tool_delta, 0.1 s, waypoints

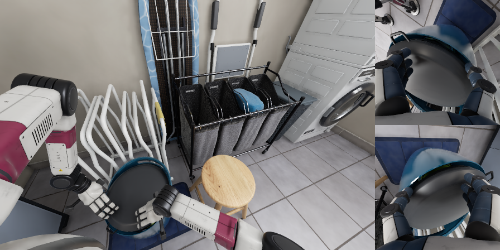R -156 677 148, -38 92 4, -85 -33 -42, 102, tips 0 -63 144, 23 61 147, 0 57 147, -23 64 147. L -379 677 192, 33 94 -12, -66 32 68, 111, tips 0 68 143, 23 -60 147, 0 -61 146, -23 -62 147. Camera 1129, 0 67 74, 100 0 0

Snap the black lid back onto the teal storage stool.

R499501500499500499485t501506501i500500500m500500500r500500500 L499499501501500501485t500494502i500500500m500500500r500500500
